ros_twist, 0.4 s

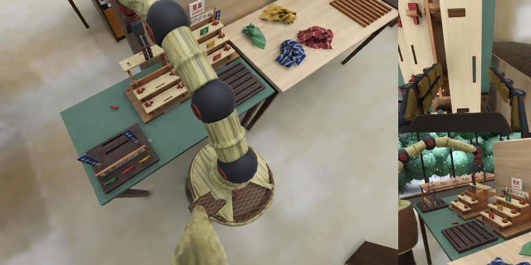R 810 -17 225, 0 1 -100, 100 0 0, 93. Base. Camera 27 160 911, 29 -21 -93, -57 -82 0

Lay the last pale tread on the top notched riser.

twist: {linear: {x: -0.002, y: 0.001, z: -0.010}, angular: {x: 0.00, y: 0.00, z: 0.00}}
gripper: {position: 0.093}
cmd_vel: {linear: {x: 0.000, y: 0.000}, angular: {z: 0.000}}
